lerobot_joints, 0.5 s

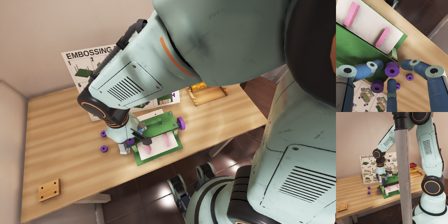R joints -41 4 125 -10 43 -47, 260 237 135, 0 1 -100, -9 100 1, 37, tips 0 -26 146, 23 13 146, -23 13 146. Torso joints 189. Base. Head -22 60. Camera 39 185 642, 46 -19 -87, -37 -93 0
{"j1.pos": -41.3, "j2.pos": 3.9, "j3.pos": 124.8, "j4.pos": -9.9, "j5.pos": 43.5, "j6.pos": -47.4, "grip.pos": 26, "thumb_x.pos": 0.0, "thumb_y.pos": -26.3, "thumb_z.pos": 146.0, "index_x.pos": 22.9, "index_y.pos": 13.2, "index_z.pos": 146.3, "middle_x.pos": -22.7, "middle_y.pos": 12.6, "middle_z.pos": 146.4, "t1.pos": 189.5, "forward.pos": 0.0, "left.pos": 0.0, "turn_left.pos": 0.0, "pan.pos": -22.0, "tilt.pos": 60.1}

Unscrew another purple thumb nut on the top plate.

{"j1.pos": -41.5, "j2.pos": 4.7, "j3.pos": 124.8, "j4.pos": -10.5, "j5.pos": 43.1, "j6.pos": -4.3, "grip.pos": 16, "thumb_x.pos": 0.0, "thumb_y.pos": -19.9, "thumb_z.pos": 146.2, "index_x.pos": 16.6, "index_y.pos": 9.7, "index_z.pos": 146.4, "middle_x.pos": -16.4, "middle_y.pos": 9.8, "middle_z.pos": 146.4, "t1.pos": 189.5, "forward.pos": -0.1, "left.pos": 0.0, "turn_left.pos": 0.0, "pan.pos": -21.9, "tilt.pos": 59.9}
